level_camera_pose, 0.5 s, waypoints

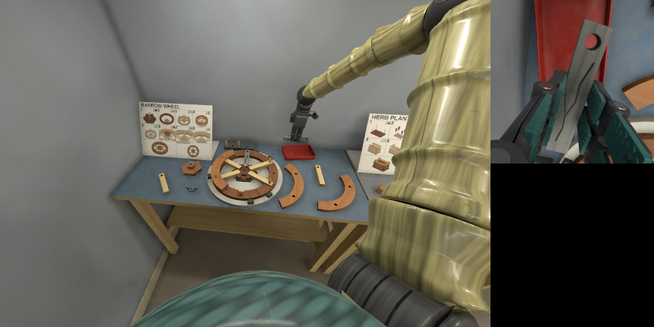R 271 528 782, -1 100 8, -21 7 -97, 23. Base. Head -24 43. Camera 645, 0 68 73, 100 0 0
R568632445499600508479507403023 B500500500 E500500

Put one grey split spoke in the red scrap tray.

R576648453499599510506510401000
